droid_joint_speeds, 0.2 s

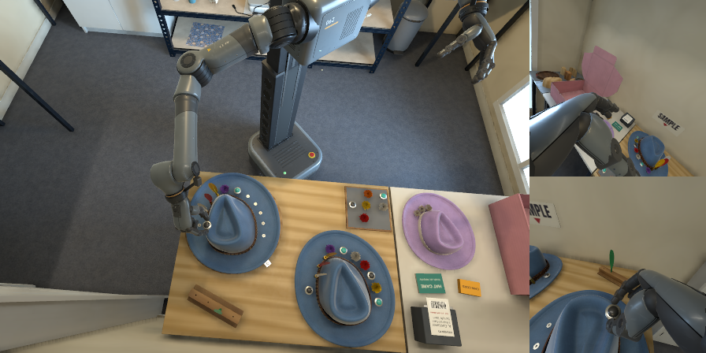R joints -34 67 32 80 92 -48 19, 364 -731 1037, 31 40 -87, 68 -73 -10, 13, tips 16 25 124, 25 66 126, 6 44 68, -13 41 61. L joints 40 73 -6 124 -101 62 -87, 499 76 1392, 20 -83 -52, -96 -27 5, 96, tips 17 13 122, 29 -106 123, 6 -107 125, -18 -107 121. Torso joints 800. Base. Camera 638 -725 1963, -30 26 -92, 59 81 4

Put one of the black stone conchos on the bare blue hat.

[0.34, -0.01, 0.11, -0.88, 0.28, -0.34, -0.80, 1.00, 0.000, 0.000, 0.000, 0.000, 0.000, 0.000, 0.000, 0.000, 0.000, 0.000, 0.000, 0.000, 0.00, 0.00, 0.00, 0.00, 0.00, 0.00, 0.00, 0.00, 0.000, 0.000, 0.000, 0.000, 0.000, 0.000, 0.000, 0.000, 0.000, 0.000, 0.000, 0.000, 0.000, 0.000, 0.000, 0.00]
